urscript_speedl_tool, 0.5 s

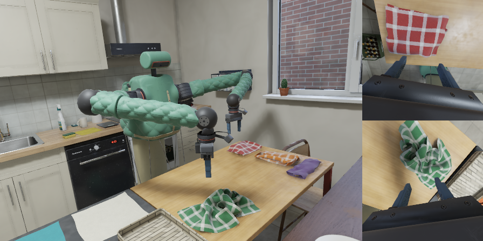R 74 402 829, 0 100 0, -12 0 -99, 61. L 321 449 1485, -1 100 -4, -85 -3 -52, 80. Base. Camera 707, -2 23 97, 100 8 0

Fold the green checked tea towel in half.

speedl(in_tool([-0.082, 0.020, 0.063, -0.01, 0.01, 0.13]), a=5) # right
rq_move(114) # right
speedl(in_tool([0.075, 0.092, -0.059, -0.25, 0.27, 0.32]), a=5) # left
rq_move(92) # left
set_base([0.000, 0.000, 0.002])
